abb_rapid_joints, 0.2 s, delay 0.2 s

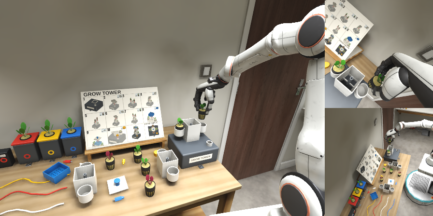R joints 6 12 103 17 38 -53, 683 10 238, 1 0 -100, 95 31 1, 37, tips 20 36 177, 34 94 179, 9 94 178, -15 61 79, -31 59 72. Torso joints 506. Base. Camera -140 394 616, 90 -17 -39, -17 -98 3
MoveAbsJ [6.1,12.1,102.7,17.5,38.2,-52.6], vmax, fine, tool0;
g_MoveTo 36.6;
Set_thumb [20.4,35.8,176.6];
Set_index [33.7,93.7,178.7];
Set_middle [9.0,93.8,178.1];
Set_ring [-14.7,61.0,79.1];
Set_little [-31.3,59.3,71.9];
Set_torso [506.2];
Set_base [0.0,0.0,0.0];

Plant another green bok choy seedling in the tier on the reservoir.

MoveAbsJ [3.2,5.7,111.3,8.9,31.6,-33.5], vmax, fine, tool0;
g_MoveTo 22.1;
Set_thumb [21.8,43.8,175.1];
Set_index [32.8,88.1,177.4];
Set_middle [9.0,91.1,177.6];
Set_ring [-15.1,61.5,78.7];
Set_little [-30.6,59.2,71.9];
Set_base [-0.1,-0.1,0.0];
